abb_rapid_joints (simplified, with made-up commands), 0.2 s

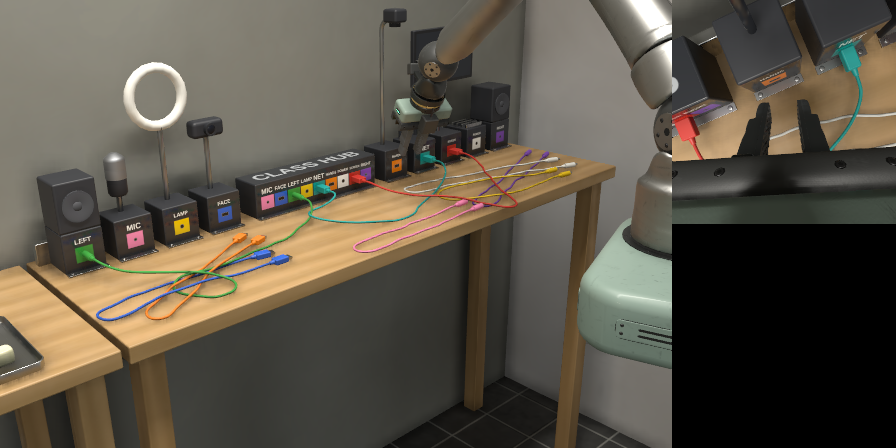R joints 42 45 20 92 -45 22 44, 630 -325 79, 39 -26 -88, -59 -81 -2, 25. Torso joints 502. Camera -73 1084 497, 50 -79 -35, -85 -53 -3
MoveAbsJ [41.6,44.7,19.6,92.0,-44.7,21.6,44.3], v10, fine, tool0;
g_MoveTo 24.8;
Set_torso [501.6];

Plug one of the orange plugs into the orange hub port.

MoveAbsJ [31.3,43.1,13.2,93.3,-44.3,22.7,55.4], v300, fine, tool0;
